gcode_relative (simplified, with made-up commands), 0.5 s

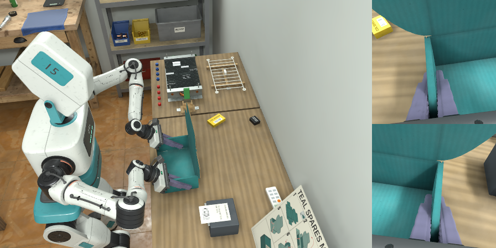R 515 -124 29, 78 3 -62, 4 -100 0, 9. L 505 121 27, 77 3 -63, 4 -100 0, 9. Base. Camera 468 -977 1212, 5 72 -69, 99 -12 -5

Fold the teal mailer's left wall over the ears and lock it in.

T1 G91 G1 X-0.1 Y-0.1 Z1.8 A-0.2 B0.1 C0.1 S26.0
T2 G91 G1 X-0.5 Y-0.7 Z3.0 A-0.2 B0.2 C-0.2 S27.6
